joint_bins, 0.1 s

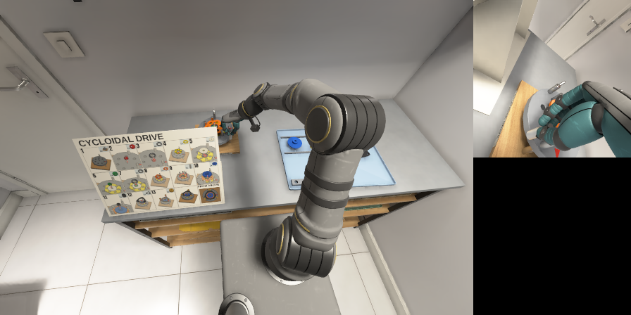R joints 19 25 25 103 39 43 -94, 493 126 137, 3 4 -100, 35 94 4, 3, tips 14 31 104, 20 44 104, 6 49 106. Torso joints 531. Base. Head -6 57. Camera 10 151 690, 55 -6 -83, -10 -99 0

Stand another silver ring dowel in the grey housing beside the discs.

121 136 128 116 122 133 131 0 127 129 128 128 128 128 128 128 128 128 128 128 128 128 128
